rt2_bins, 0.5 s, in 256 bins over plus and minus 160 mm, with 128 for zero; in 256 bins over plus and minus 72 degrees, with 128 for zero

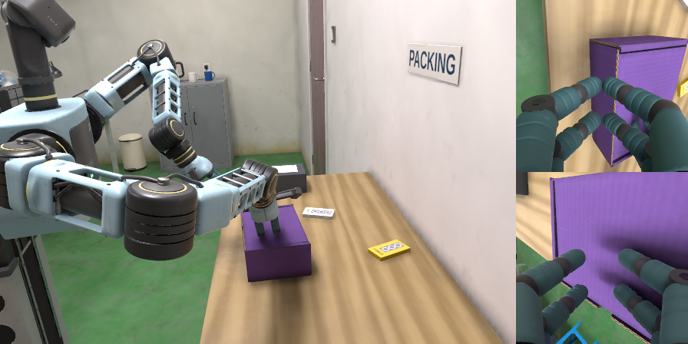R 503 -26 109, 18 65 -74, 1 -75 -66, 27, tips 19 -22 131, 19 22 131, -19 19 131, -19 -22 131. L 402 72 136, 50 -6 -86, 86 -11 50, 0, tips 19 7 131, 19 -8 132, -19 -8 131, -19 9 130. Base. Camera 322 -915 548, 18 93 -33, 97 -21 -7

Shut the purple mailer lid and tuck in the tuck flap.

0 122 93 175 102 134 129 117 128 119 128 128 137 128 128 140 125 128 119 128 167 197 120 127 122 125 181 128 137 128 128 119 128 128 121 128 128 135 128 128 128 128
